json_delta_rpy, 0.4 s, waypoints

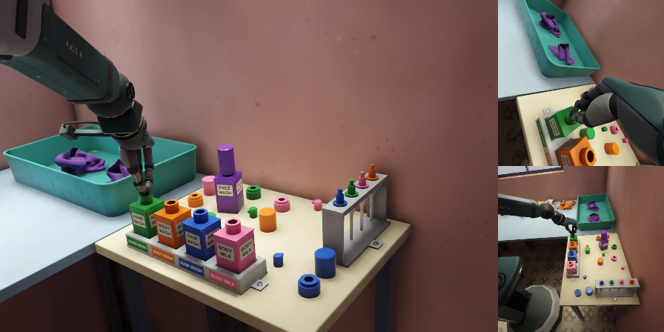R 508 307 928, 0 0 -100, 84 54 0, 0, tips 15 41 124, 24 51 125, 6 50 125. Base. Camera 7 -395 1269, 71 61 -35, 63 -78 -7

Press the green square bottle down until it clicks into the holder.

{"arm": {"position": {"x": -3.1, "y": -1.9, "z": -20.9}, "thumb": {"thumb_x": 0.7, "thumb_y": 8.6, "thumb_z": -3.4}, "index": {"index_x": -1.6, "index_y": -4.5, "index_z": -1.8}, "middle": {"middle_x": -0.3, "middle_y": -4.3, "middle_z": -2.4}}, "base": {"forward": 0.1, "left": 0.0, "turn_left": 0.0}}
